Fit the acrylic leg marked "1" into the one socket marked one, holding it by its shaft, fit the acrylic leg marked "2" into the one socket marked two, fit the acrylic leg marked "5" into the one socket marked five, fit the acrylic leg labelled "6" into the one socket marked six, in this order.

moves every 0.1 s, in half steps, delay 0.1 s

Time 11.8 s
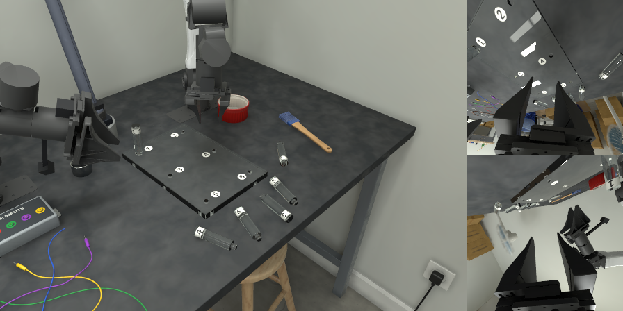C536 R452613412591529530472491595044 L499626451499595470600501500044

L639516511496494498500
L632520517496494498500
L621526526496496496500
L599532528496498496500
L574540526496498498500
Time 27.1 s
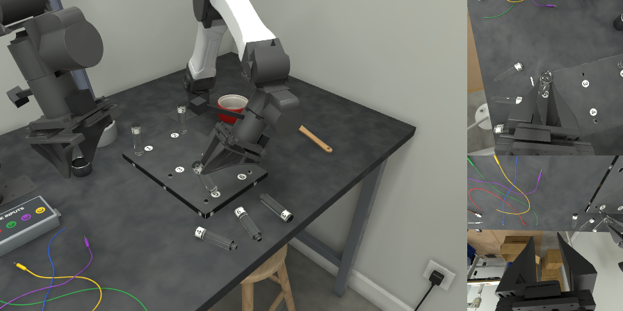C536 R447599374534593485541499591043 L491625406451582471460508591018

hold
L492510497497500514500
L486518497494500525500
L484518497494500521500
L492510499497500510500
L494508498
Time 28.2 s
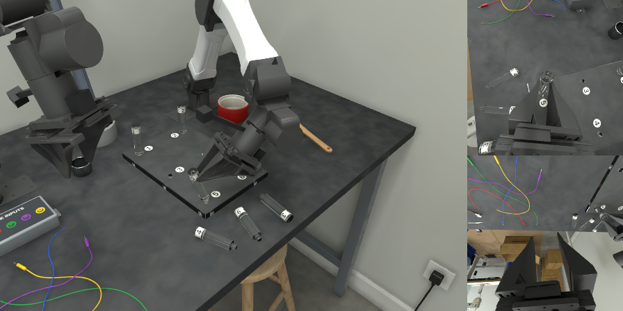C536 R447599374534593485541499591043 L488629406441574468459506591018

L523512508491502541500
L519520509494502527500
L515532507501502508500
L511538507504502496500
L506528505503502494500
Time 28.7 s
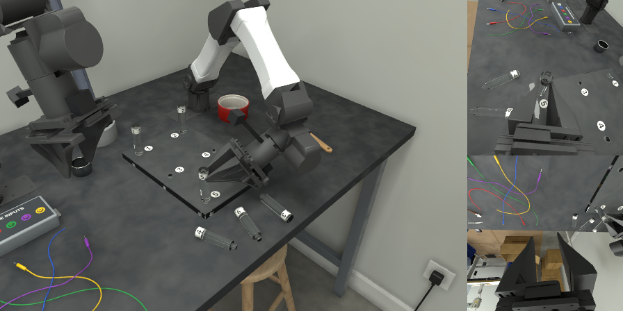C536 R447599374534593485541499591043 L492630407423553465459500591018

L504514502502502496500
L502510502
hold
hold
L502512502502500494525
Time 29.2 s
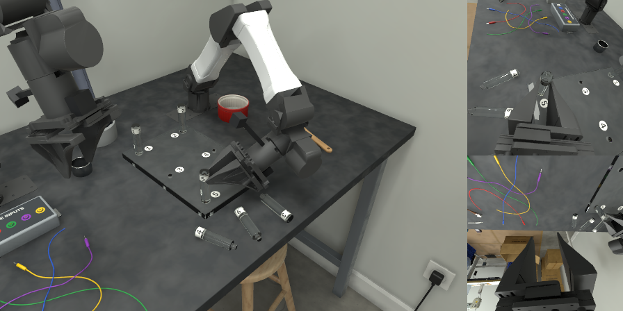C536 R447599374534593485541499591043 L492631407422552465459500591018

hold
hold
hold
L511498507499506490500
L530482518492512481500
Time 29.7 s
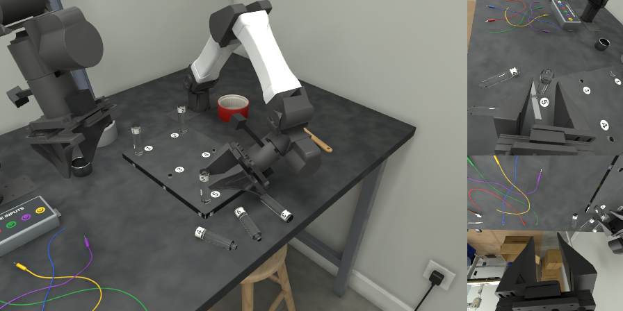C536 R447599374534593485541499591043 L493632408424555466460501592043

L534478523485522469500
L528490524478530458500
L518502519474536450500
L513512513472538446500
L511516507471538444500
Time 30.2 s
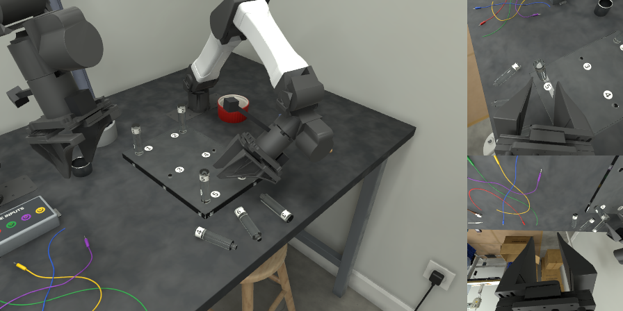C536 R447599374534593485541499591043 L498630412435570471483524596043

L512518501471540444500
L514520495471540444500
L515520489474538446500
L517516485473536444500
L520510478473536444500
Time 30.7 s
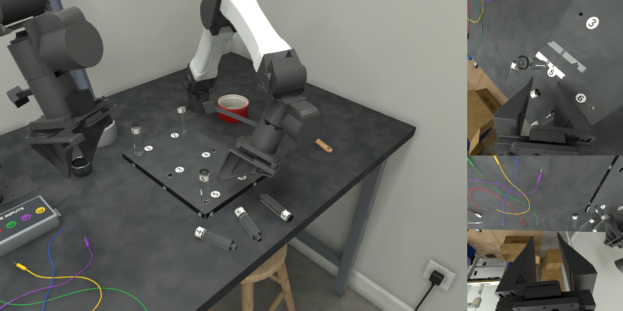C536 R447599374534593485541499591043 L502634411465588468533543584043

L524504474473536442500
L525500468475534442500
L525496464475532440500
L527490460475530438500
L527486460475528440500
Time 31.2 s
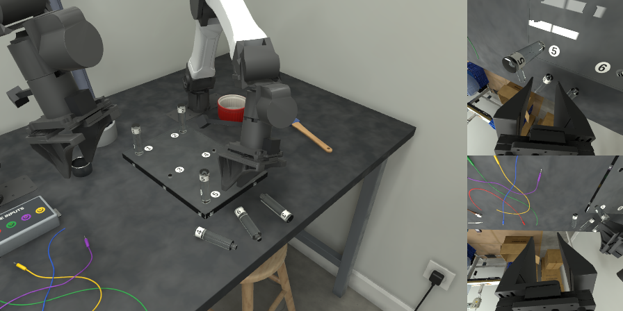C536 R447599374534593485541499591043 L507635404495590456569535563043

L525486462477524444500
L522498470482518451500
L518514480485512463500
L511520487490508475500
L505514494
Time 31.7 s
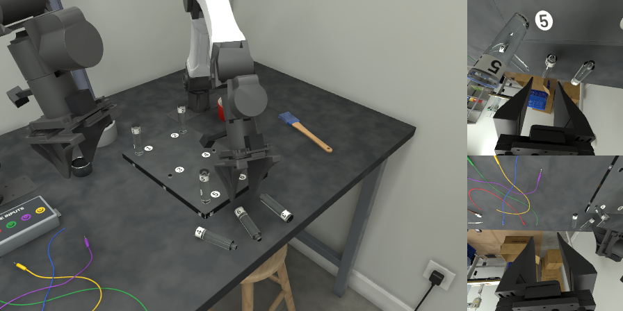C536 R447599374534593485541499591043 L512635397521578441588511547043

hold
hold
hold
L500512496
L502526494498502498500
L501538492
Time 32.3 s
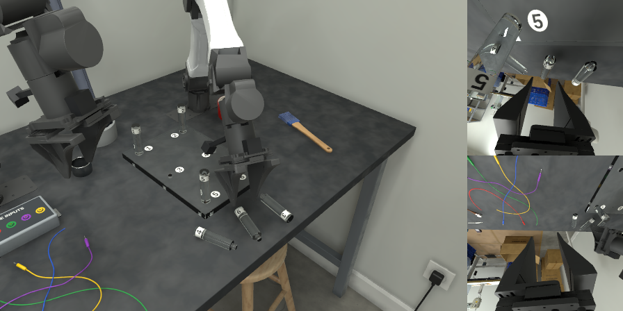C536 R447599374534593485541499591043 L512637396522577440588510546043

L501540492
L503536492500500498500
L502530494500500498460
L502520496500500500460
L500510496500500500460
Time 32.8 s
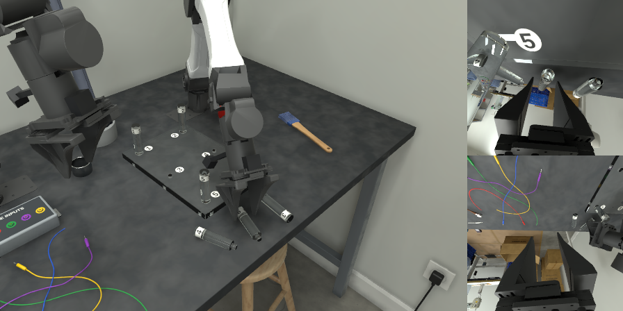C536 R447599374534593485541499591043 L513646394523577440588510546020

L500504498500500500480
hold
L498504500
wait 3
L500468506503494508500
L503436514503488518500
L503424532507476532500
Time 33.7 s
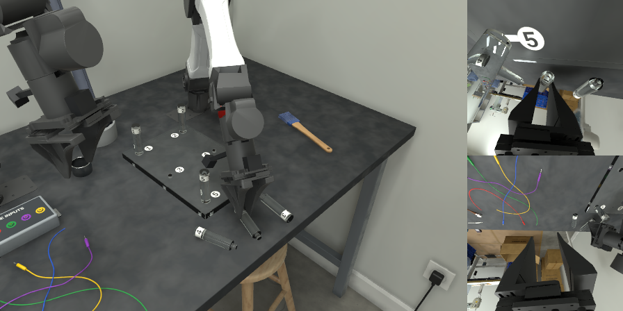C536 R447599374534593485541499591043 L513641395521578441586514549018

L506436550508464546500
L505454562510456553500
L501468562511454555500
L499476560513454555500
L499480556513452555500
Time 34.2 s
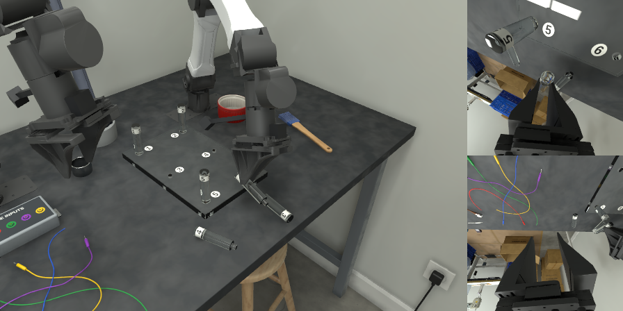C536 R447599374534593485541499591043 L514631407507587452559535572018

L496480552512450553500
L496480548512450551500
L498480546512448553500
L497480542512448553500
L497478536514448551500
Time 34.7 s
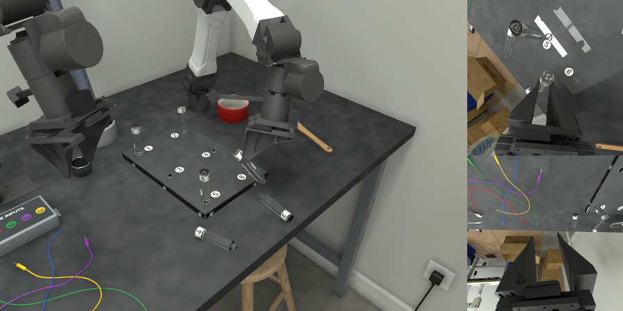C536 R447599374534593485541499591043 L514626420483590460502540591018

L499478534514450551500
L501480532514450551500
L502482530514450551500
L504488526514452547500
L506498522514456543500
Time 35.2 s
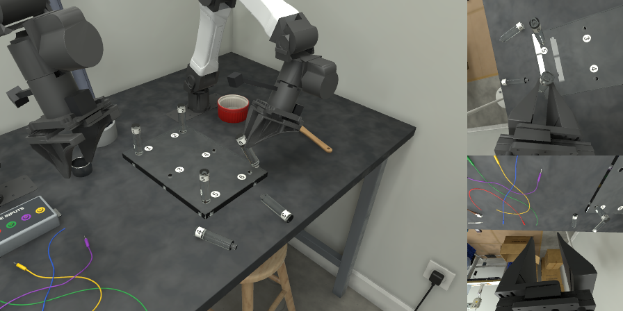C536 R447599374534593485541499591043 L514623427465585461457522587018

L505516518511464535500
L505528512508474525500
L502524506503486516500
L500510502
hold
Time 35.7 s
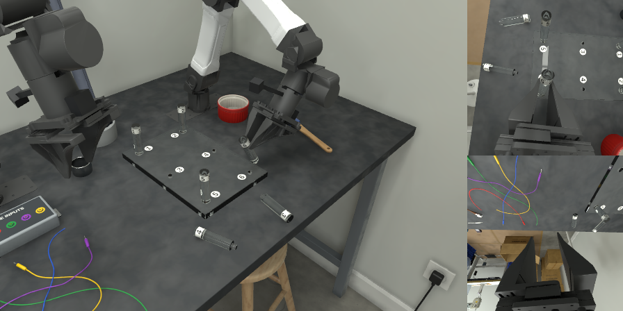C536 R447599374534593485541499591043 L515627430456579458435505576018

hold
L498508498489500515500
L496516496480500528500
L496516496484500523500
L496512496
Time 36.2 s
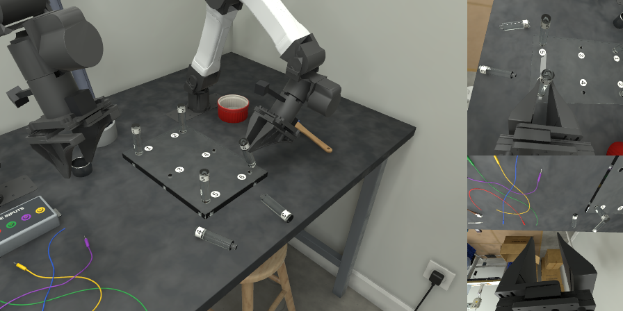C536 R447599374534593485541499591043 L515629430448571453435503576018

L496508496496500504500
L498506496
L496504494496500504500
L496504496495500508500
L504504506484502523500
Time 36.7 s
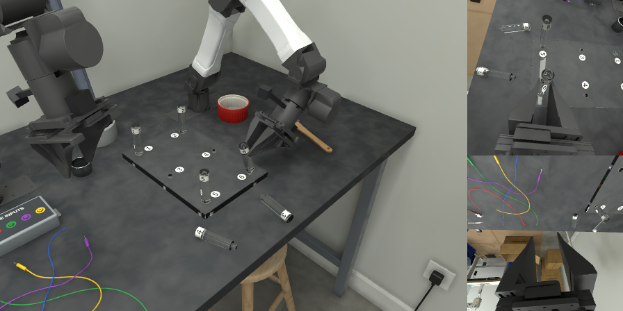C536 R447599374534593485541499591043 L514631429445567451435502576018

L515506513475502536500
L517512517477502534500
L515518515486502521500
L509528513495504506500
L505532512502506498500
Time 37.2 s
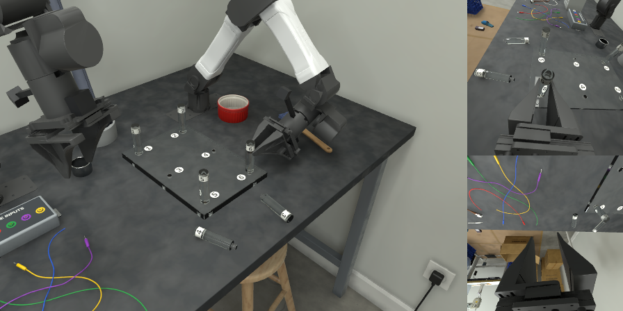C536 R447599374534593485541499591043 L517632432432545442435499576018

L501524508504504496500
L500510504502502496500
L500508502502502496500
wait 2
L502508504504502496525
hold
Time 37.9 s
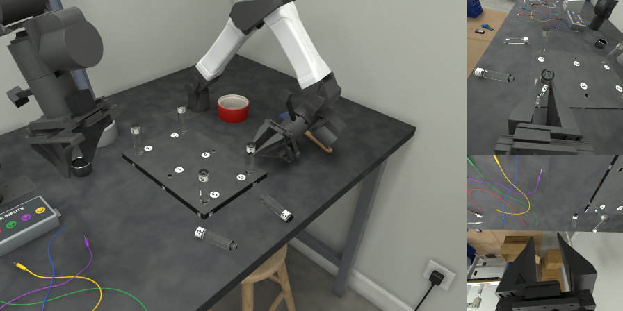C536 R447599374534593485541499591043 L517633432431543442435499576019

hold
hold
L513494507500500496500
L538476519497500492500
L567460529491500483500
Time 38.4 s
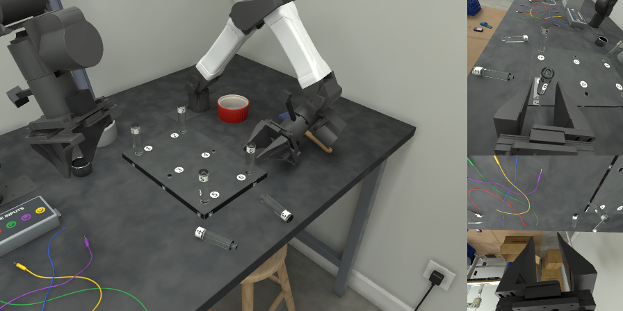C536 R447599374534593485541499591043 L518633433432546443436500577043

L593450531484502471500
L600452526479502460500
L598458518478502456500
L585468513480500457500
L567478509485500463500
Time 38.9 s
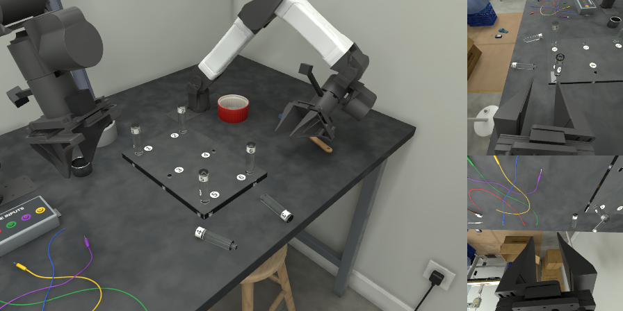C536 R447599374534593485541499591043 L537623438443553437439525575043

L546486504490500473500
L524494502
hold
hold
hold
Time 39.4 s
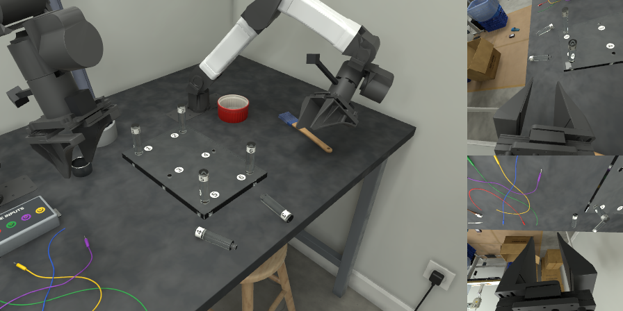C536 R447599374534593485541499591043 L547619439453557432445542573043

hold
hold
hold
hold
hold
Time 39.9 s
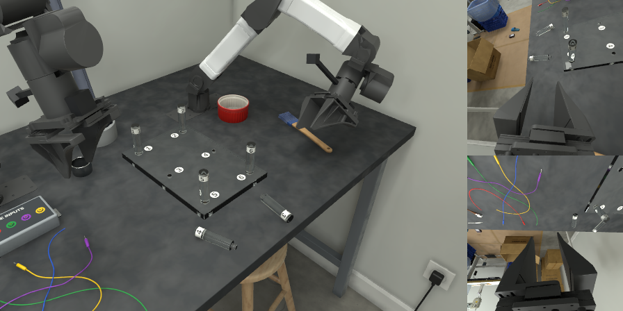C536 R447599374534593485541499591043 L547619439453557432445542573043

hold
hold
hold
hold
hold
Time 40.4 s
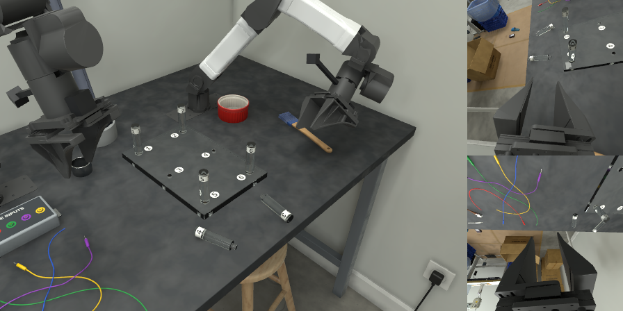C536 R447599374534593485541499591043 L547619439453557432445542573043

done
